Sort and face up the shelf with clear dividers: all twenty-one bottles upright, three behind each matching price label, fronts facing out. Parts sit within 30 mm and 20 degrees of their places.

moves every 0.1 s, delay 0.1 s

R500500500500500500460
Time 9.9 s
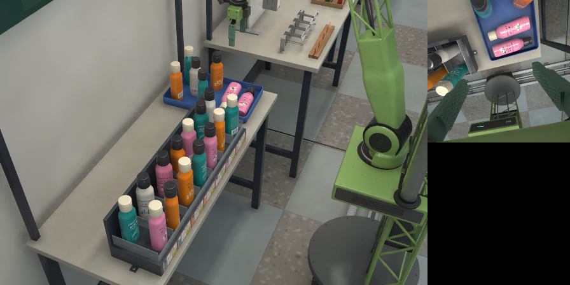C543 R524758677500600500539500592104e606637619

R498500496500500500460
R494498491500500500460
R488498481500500500465
R481498470
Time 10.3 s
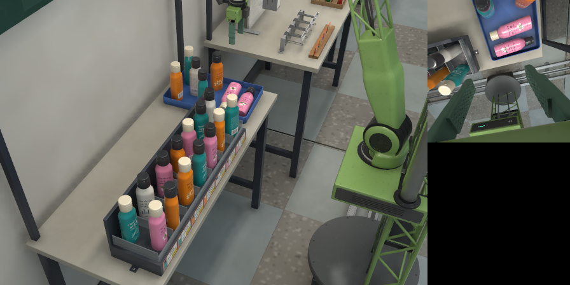C543 R522757674500600500539500592073e606637619

R475499461
R473499457
R472502456
R472505456
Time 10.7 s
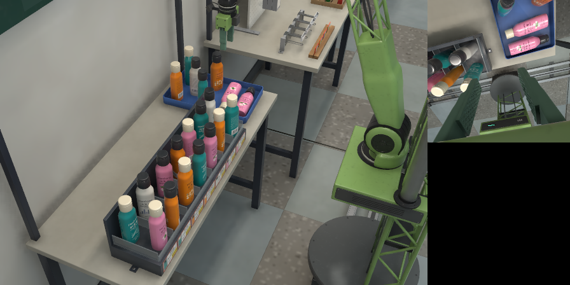C543 R512757657500600500539500592059e603637613

R473513459
R475522462
R479532468
R484540475
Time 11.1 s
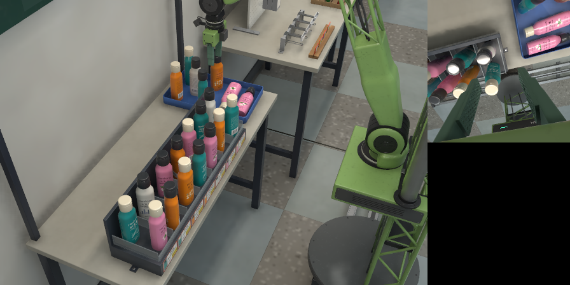C543 R501764639500600500539500592059e595639607

R490540484
R495535491
R498526496
R499518498
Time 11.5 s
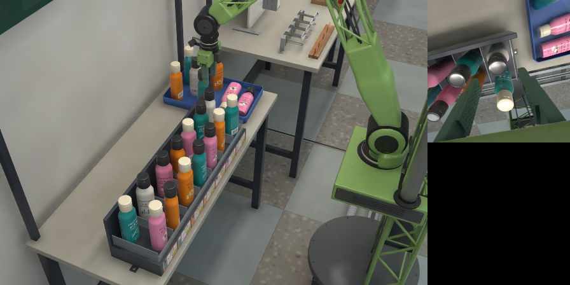C543 R497780633500600500539500592059e584643607

R500509499
R501503500
hold
hold
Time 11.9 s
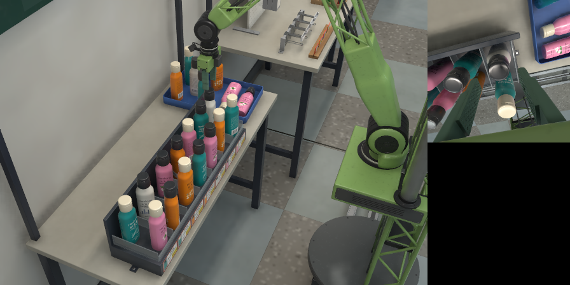C543 R497784633500600500539500592059e581645607

R499501500
R499506500500499500500
R500514500
R500522500
R500527500
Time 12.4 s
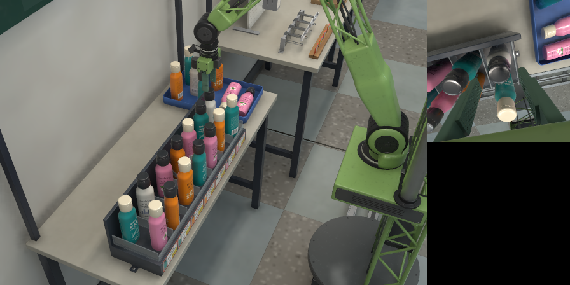C543 R497787633500600500538500592059e579646608

R500522500
R500514500
R500506500
hold
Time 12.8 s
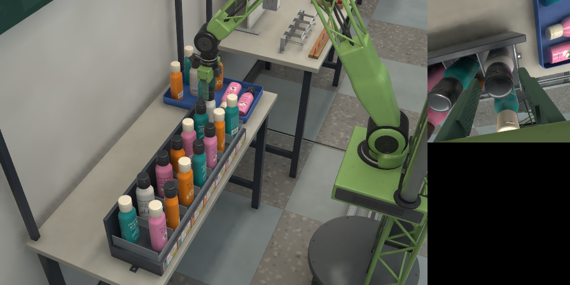C543 R497796633500600500538500592059e574649609

hold
R500500500500500500472
hold
hold
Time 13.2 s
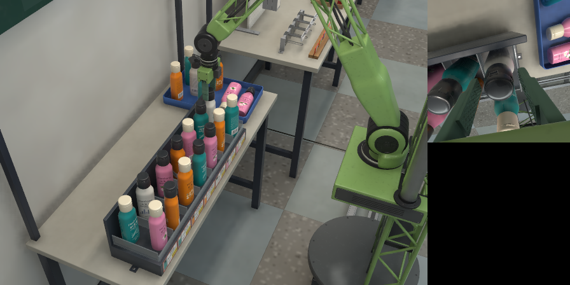C543 R497796633500600500538500592058e573649610

hold
hold
hold
hold
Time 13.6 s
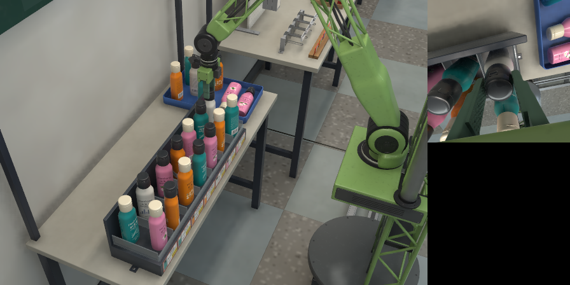C543 R497796633500600500538500592039e573649610

hold
R500494500
R501489500500502500500
R506485497500506500500
R512485494500509500500
R520490491500509500500
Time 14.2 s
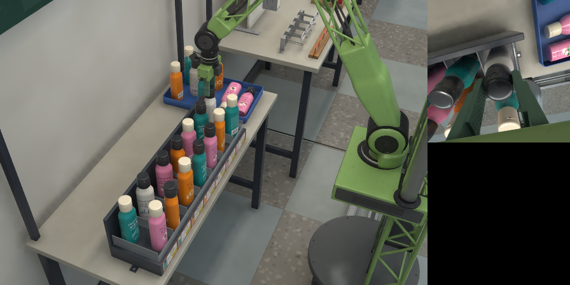C543 R498793632500600500542500591039e576648609

R523497490500508500500
R517506492
R509513496
R503513498
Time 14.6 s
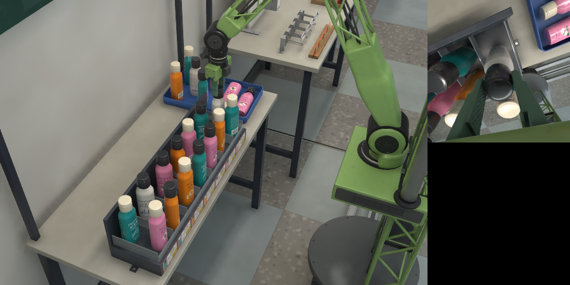C543 R506792629500600500552500586039e582644606

R501509499
hold
R500501500
hold
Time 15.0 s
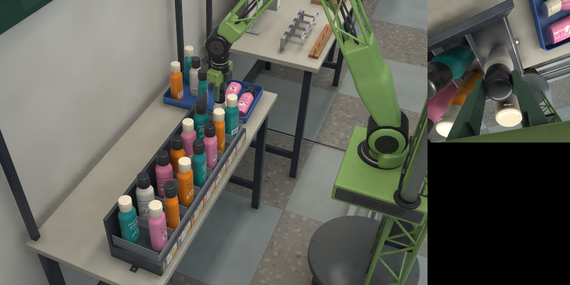C543 R507796628500600500552500586039e580646607

hold
R500500500500500500519
hold
hold
hold
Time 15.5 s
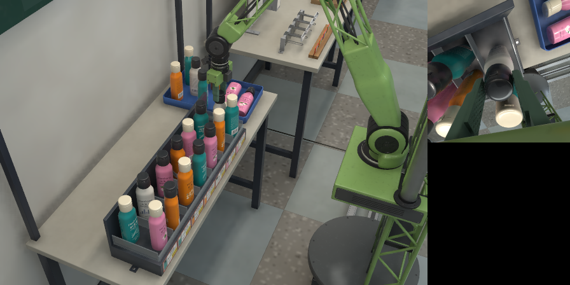C543 R507796628500600500552500586047e579646607

hold
hold
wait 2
R500493500
R500486500
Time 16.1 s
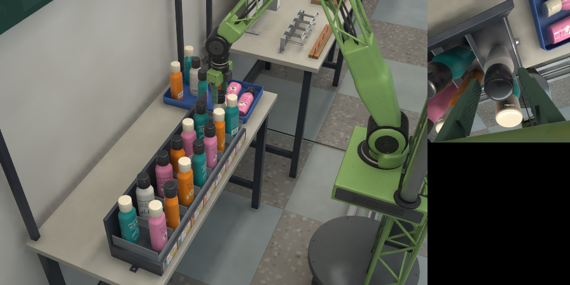C543 R507796628500600500552500586058e579646607

R500478500500501500500
R499474502500502500500
R496477511500502500500
R492484523500503500500
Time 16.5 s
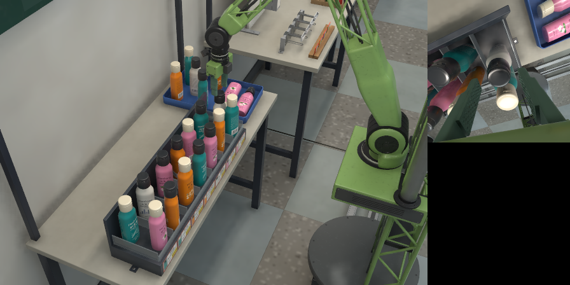C543 R507786629500600500553500585058e585643605

R486491536500504500500
R483494543500505500500
R481498548500505500500
R480500548500505500500
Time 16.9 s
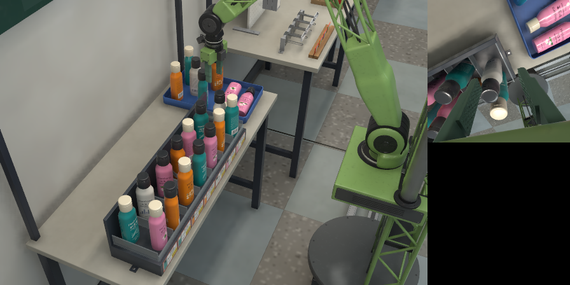C543 R500783645500600500558500581058e584644612

R482500547501505500500
R482500546501505500500
R485500539
R488500531500502501500
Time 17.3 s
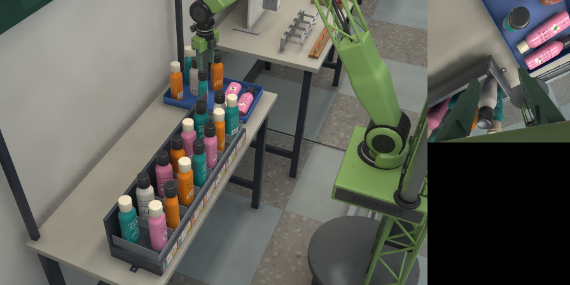C543 R492782665501600500564500577058e577650623

R492500521
R495500513
R498500505
hold
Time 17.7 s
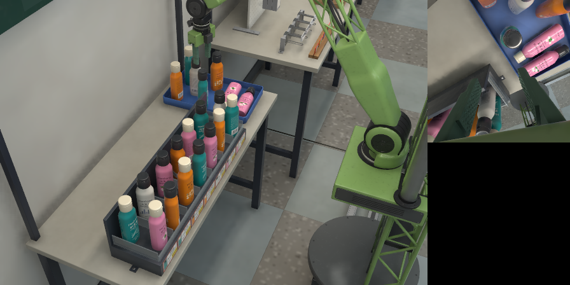C543 R489782673500600500565500576058e573654628

hold
R500500500 B500500501
B500498507
B500493519
B500488533
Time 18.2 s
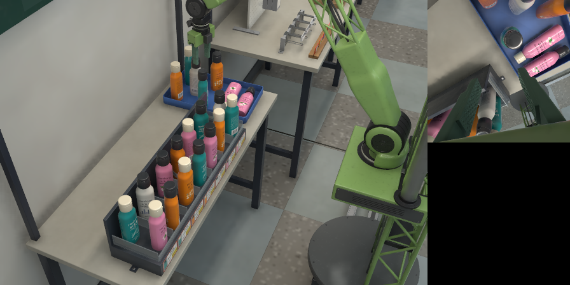C543 R488782672500600500564500577058e573654628

B499484546
B498480557
B498477565
B497474571
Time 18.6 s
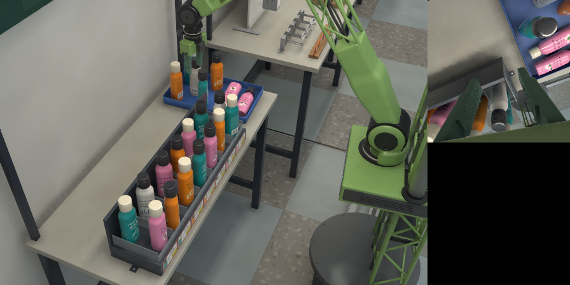C543 R481782653500600500554500584058e570654621

B495474574
B493474575
B492476572
B491478567
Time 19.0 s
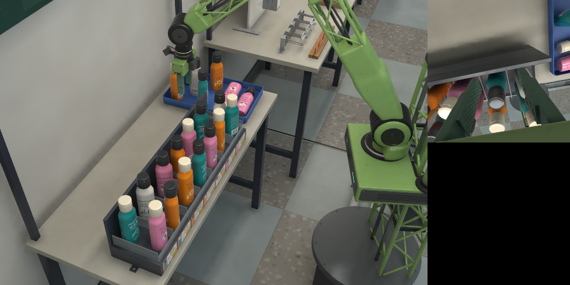C543 R474782615500600500532500595058e570654604

B491481559
B492484549
B494488538
B496493525
